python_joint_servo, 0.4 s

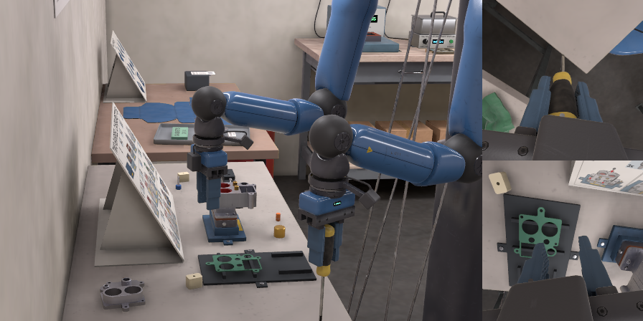R joints -4 6 98 0 -105 3, 472 -187 153, -1 -1 -100, 2 -100 1, 38. L joints 0 -1 112 0 -110 -78, 420 216 178, 0 0 -100, -98 -20 0, 29. Torso joints 845. Base. Camera 1120 1278 746, -42 -86 -30, -90 44 2
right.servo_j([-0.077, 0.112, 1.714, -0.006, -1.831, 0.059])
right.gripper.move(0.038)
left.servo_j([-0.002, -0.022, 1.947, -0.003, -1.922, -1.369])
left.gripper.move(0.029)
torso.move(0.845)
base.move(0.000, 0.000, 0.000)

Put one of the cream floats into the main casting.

right.servo_j([-0.222, 0.287, 1.325, 0.001, -1.612, 0.206])
left.servo_j([-0.002, -0.023, 1.949, -0.003, -1.923, -1.369])
left.gripper.move(0.000)
